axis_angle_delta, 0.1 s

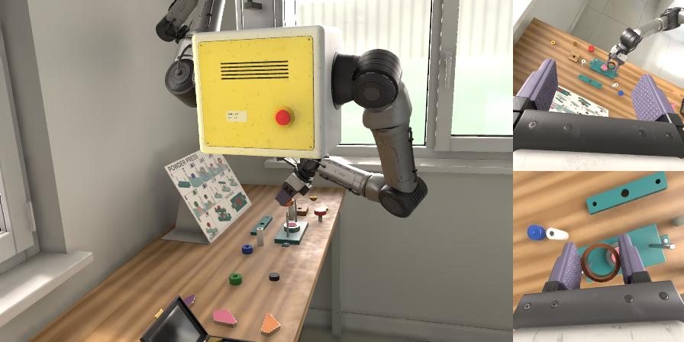R 393 114 143, 3 63 -77, 100 -5 0, 47. L 419 360 615, 33 -75 -57, -91 -40 0, 94. Base. Camera -1009 -395 620, 89 39 -25, 39 -92 -4

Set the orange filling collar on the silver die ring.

right position: 2.6 -0.6 -4.6; rotation: 0.08 -0.11 -0.99 3.5; gripper: 3.9
left position: 0.0 0.0 0.0
base: 0.0 0.0 0.0
